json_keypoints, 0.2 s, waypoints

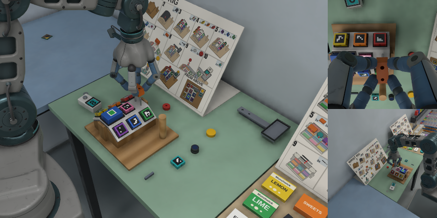R 471 99 137, 0 1 -100, 70 -72 0, 31, tips 0 -25 156, 24 0 156, 0 25 156, -24 0 156. Base. Camera 16 -527 747, 49 55 -67, 74 -67 -1
{"arm": {"points": [470.9, 98.7, 257.5, 453.2, 117.7, 137.6, 488.7, 81.3, 137.4], "thumb": [0.0, -24.8, 155.7], "index": [23.8, 0.0, 156.2], "middle": [0.0, 25.1, 155.9], "ring": [-23.7, 0.0, 155.9]}, "base": [0.0, 0.0, 0.000]}

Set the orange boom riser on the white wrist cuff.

{"arm": {"points": [470.5, 99.3, 244.5, 458.5, 112.9, 124.5, 483.3, 86.8, 124.4], "thumb": [0.0, -4.9, 145.8], "index": [-6.5, 0.0, 138.2], "middle": [0.0, -3.1, 139.7], "ring": [4.6, 0.0, 139.5]}}
